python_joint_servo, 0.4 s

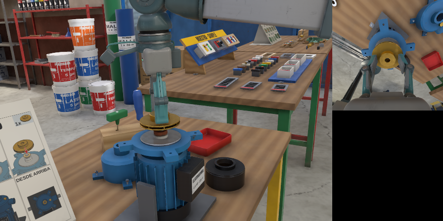R joints -12 98 169 169 0 -98 153, 820 167 248, 0 0 -100, 63 -77 0, 54. Torso joints 613. Base. Camera 490 680 451, 50 -81 -31, -86 -51 -5
arm.servo_j([-0.213, 1.713, 0.169, 0.169, 0.002, -1.716, 2.668])
arm.gripper.move(0.054)
torso.move(0.613)
base.move(0.000, 0.000, 0.000)

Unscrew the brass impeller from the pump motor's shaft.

arm.servo_j([-0.213, 1.713, 0.168, 0.168, 0.003, -1.716, 2.920])
arm.gripper.move(0.015)
